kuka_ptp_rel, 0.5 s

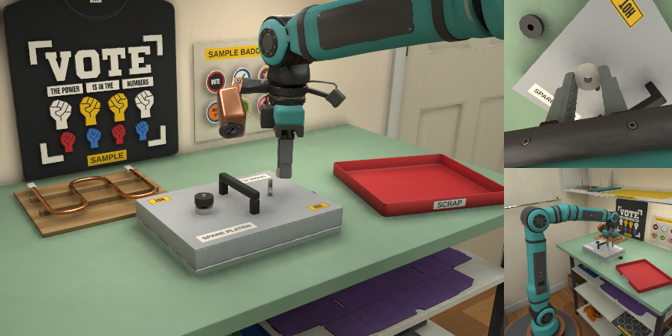R joints -1 2 102 0 76 -58, 672 16 97, 0 0 -100, -86 51 0, 27. Camera -69 590 432, 78 -53 -34, -56 -83 2

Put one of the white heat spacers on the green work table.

PTP_REL {A1 5.70, A2 -0.78, A3 3.16, A4 0.42, A5 -2.24, A6 13.27}
GRIP(0.0)
